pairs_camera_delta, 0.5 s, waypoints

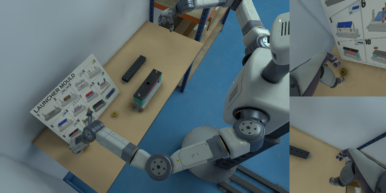R 129 -425 1189, 0 51 86, -69 -62 37, 67, tips 15 6 124, 24 88 125, 7 88 125, -10 40 66, -21 39 60. L -322 254 1012, 1 52 86, 98 -19 11, 41, tips 15 -19 125, 24 -75 125, 6 -75 126, -10 -40 66, -22 -39 60. Base. Camera 1045, 0 -51 -86

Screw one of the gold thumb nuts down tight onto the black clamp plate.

R: position x=-1 y=+1 z=+0 grip=+1 thumb thumb_x=+0 thumb_y=+0 thumb_z=+0 index index_x=+0 index_y=+0 index_z=+0 middle middle_x=+0 middle_y=+0 middle_z=+0 ring ring_x=+0 ring_y=+0 ring_z=+0 little little_x=+0 little_y=+0 little_z=+0 | L: position x=+0 y=+14 z=+24 thumb thumb_x=+1 thumb_y=+0 thumb_z=+0 index index_x=+0 index_y=+0 index_z=+1 ring ring_x=+0 ring_y=+0 ring_z=+0 little little_x=+0 little_y=+0 little_z=-1 | base forward=-1 left=+0 turn_left=+0.0
